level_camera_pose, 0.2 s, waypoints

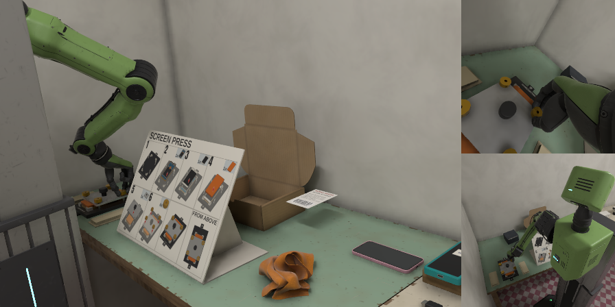R -403 479 1455, 0 100 -1, 63 1 78, 16, tips 12 32 123, 24 61 125, 6 63 125, -10 41 57. Base. Camera 528, -3 26 97, 99 10 0
R399620614500600499563501578016t500500500i500500500m500500500r500500500 B500500500

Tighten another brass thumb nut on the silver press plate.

R399620614501600502574498567001t506526490i497489496m500485494
